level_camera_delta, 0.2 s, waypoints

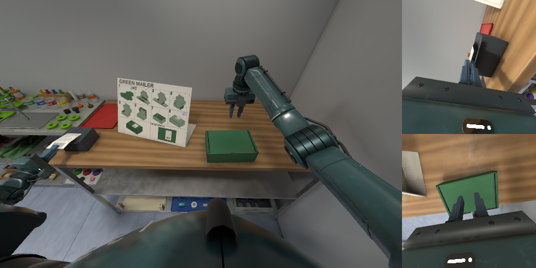R 151 360 499, 0 100 10, 100 0 3, 25. L -640 462 390, 2 0 100, -1 100 0, 0. Base. Head 6 44. Camera 555, 0 69 72, 100 0 0

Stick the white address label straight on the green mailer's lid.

R501500500500499500500 L500480480499500500501 B500500500
